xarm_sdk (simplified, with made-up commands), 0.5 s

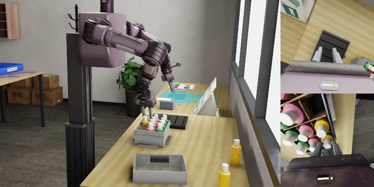R 265 81 114, 7 32 -95, -98 21 0, 35. L 368 364 208, 32 10 -94, 33 -95 1, 35. Base. Camera 621 -1544 624, -23 95 -23, 97 24 2
right.set_servo_cartesian([265.4, 81.5, 113.7, 180.0, 19.0, -102.4])
right.set_gripper_position(268)
left.set_servo_cartesian([367.9, 364.0, 207.8, 179.5, -19.9, 19.2])
left.set_gripper_position(268)
base.move(0.0, 0.0, 0.0)

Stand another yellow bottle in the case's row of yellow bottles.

right.set_servo_cartesian([265.9, 80.0, 123.2, 180.0, 18.9, -102.4])
left.set_servo_cartesian([368.1, 364.2, 207.6, 179.5, -19.9, 19.2])
base.move(-0.1, -0.2, 0.0)
